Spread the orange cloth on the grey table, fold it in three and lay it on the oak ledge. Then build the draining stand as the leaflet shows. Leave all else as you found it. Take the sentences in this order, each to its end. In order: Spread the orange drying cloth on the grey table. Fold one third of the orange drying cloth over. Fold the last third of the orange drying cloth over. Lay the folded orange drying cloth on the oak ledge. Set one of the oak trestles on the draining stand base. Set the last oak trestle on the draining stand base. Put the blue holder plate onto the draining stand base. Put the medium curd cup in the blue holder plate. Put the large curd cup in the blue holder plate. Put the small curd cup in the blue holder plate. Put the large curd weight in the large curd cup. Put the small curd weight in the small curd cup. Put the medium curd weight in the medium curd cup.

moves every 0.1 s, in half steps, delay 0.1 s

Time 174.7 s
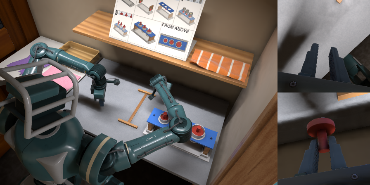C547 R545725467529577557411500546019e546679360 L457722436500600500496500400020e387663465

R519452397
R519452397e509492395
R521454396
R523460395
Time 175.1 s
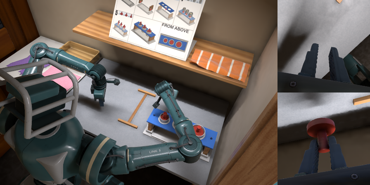C547 R548715445529577557411499546019e548678339 L457722436500600500496500400020e387663465

R524466392
R524472392
R524478389
R524484392
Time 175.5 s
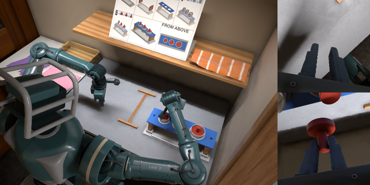C547 R552710426529577557411499546019e546683322 L457722436500600500496500400020e387663465

R521492412
R514498438
R507500467
hold
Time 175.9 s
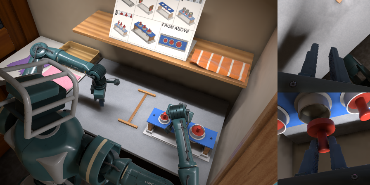C547 R556708407529577557411499546019e540691305 L457722436500600500496500400020e387663465

hold
hold
R500502500
R499506498
R499508498
